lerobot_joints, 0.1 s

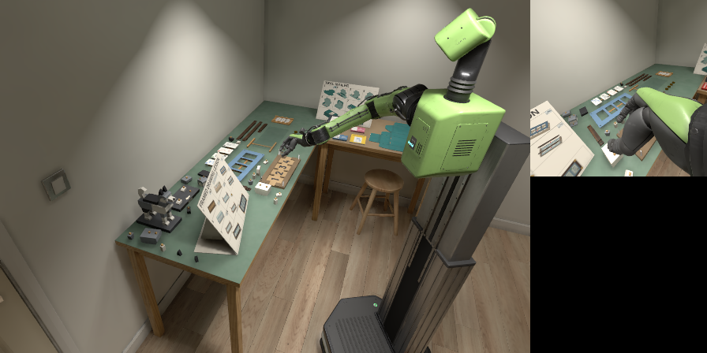R joints -26 64 107 -59 144, 435 -528 284, 66 1 -75, 4 -100 2, 22, tips 15 21 124, 15 72 125, 6 44 74, -10 40 66. Torso joints 920. Base. Camera 716 806 1072, -12 -81 -57, -99 13 2
{"j1.pos": -26.1, "j2.pos": 64.4, "j3.pos": 107.3, "j4.pos": -58.5, "j5.pos": 144.2, "grip.pos": 23, "thumb_x.pos": 15.2, "thumb_y.pos": 21.3, "thumb_z.pos": 124.3, "index_x.pos": 15.2, "index_y.pos": 72.1, "index_z.pos": 125.5, "middle_x.pos": 6.0, "middle_y.pos": 43.9, "middle_z.pos": 74.3, "ring_x.pos": -9.9, "ring_y.pos": 40.5, "ring_z.pos": 65.6, "t1.pos": 920.2, "forward.pos": 0.0, "left.pos": 0.0, "turn_left.pos": 0.0}

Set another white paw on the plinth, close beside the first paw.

{"j1.pos": -23.8, "j2.pos": 62.2, "j3.pos": 106.3, "j4.pos": -58.8, "j5.pos": 140.9, "grip.pos": 23, "thumb_x.pos": 15.3, "thumb_y.pos": 21.1, "thumb_z.pos": 124.3, "index_x.pos": 15.1, "index_y.pos": 72.2, "index_z.pos": 125.4, "middle_x.pos": 6.0, "middle_y.pos": 43.9, "middle_z.pos": 74.3, "ring_x.pos": -9.9, "ring_y.pos": 40.5, "ring_z.pos": 65.7, "t1.pos": 920.2, "forward.pos": -19.3, "left.pos": 0.2, "turn_left.pos": -1.3}
